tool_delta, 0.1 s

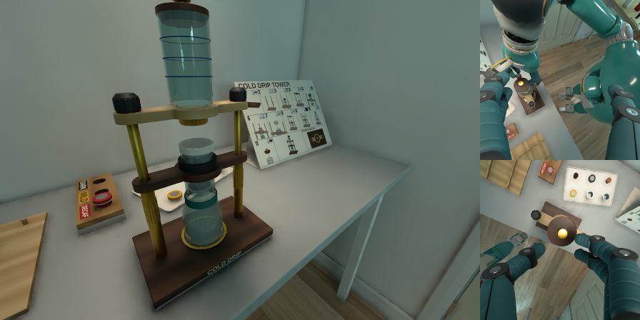R -57 -134 262, -15 98 12, 41 -5 91, 39, tips 0 -29 145, 12 27 147, -12 27 146. L -125 -327 165, 69 72 -6, 9 -17 -98, 126, tips 0 75 145, 12 -74 147, -12 -74 147. Base. Head -9 24. Camera 1053, 0 41 91, 100 0 0

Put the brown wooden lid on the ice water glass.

R475488489497511509521t500490500i500510500m500511500 L501500500 B500500500
